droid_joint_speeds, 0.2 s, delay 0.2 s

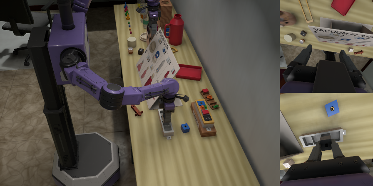R joints 98 59 64 95 68 85 10, 519 -325 86, 0 0 -100, 0 -100 0, 34. L joints 154 16 21 94 -2 -79 45, 518 202 316, 0 0 -100, 0 -100 0, 94. Torso joints 823. Base. Camera 249 -1343 1185, 9 74 -67, 99 -12 0

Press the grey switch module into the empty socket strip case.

[0.00, 0.00, 0.00, -0.01, 0.00, 0.00, 0.00, 0.74, -0.01, 0.00, 0.00, -0.01, 0.00, 0.00, 0.00, 0.00, 0.000, 0.000, 0.000, 0.00]
